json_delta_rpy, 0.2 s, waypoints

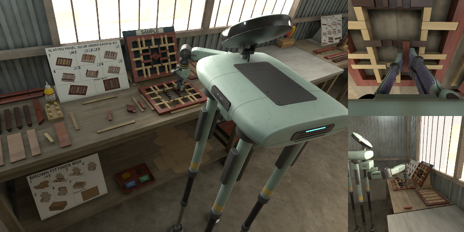R 635 23 39, 0 0 -100, 98 19 0, 13. Base. Camera -547 612 861, 70 -34 -63, -35 -93 11

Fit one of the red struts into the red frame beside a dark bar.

{"arm": {"position": {"x": 0.0, "y": 0.0, "z": -4.0}, "rotation": {"roll": -0.2, "pitch": 0.0, "yaw": 0.0}, "grip": 0.00}, "base": {"forward": -0.5, "left": 0.2, "turn_left": 0.0}}
